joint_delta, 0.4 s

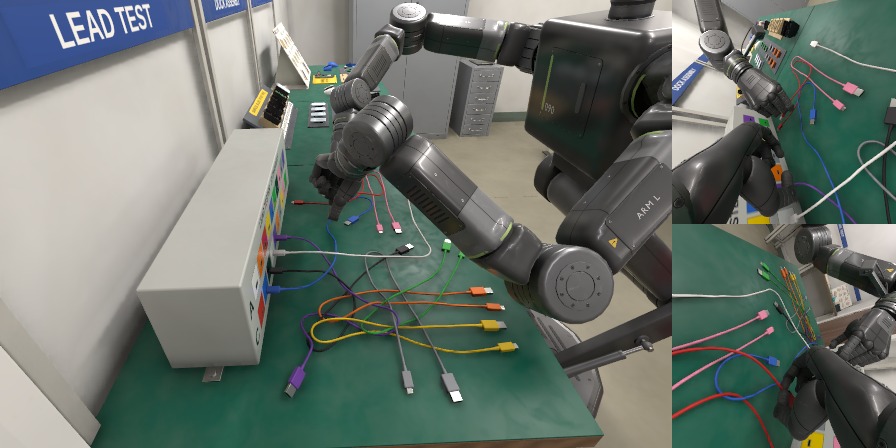R joints 105 25 -116 87 127 -29 -74, 545 5 38, 39 11 -91, -27 96 0, 0, tips 18 36 105, 19 49 108, 7 45 64, -10 43 57, -22 41 52. L joints 54 26 -23 94 -114 89 118, 568 146 91, 41 0 -91, 0 100 0, 10, tips 18 -29 107, 18 -65 108, 6 -43 74, -10 -40 66, -21 -39 59. Torso joints 220. Base. Camera 571 688 431, -2 -83 -56, -100 4 -2

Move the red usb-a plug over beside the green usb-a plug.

R448499587485526373344501t502515492i504486489m500500499r499500499l500501499 Lt500500500i500500500m500500500r500500499l500500500 B500500500
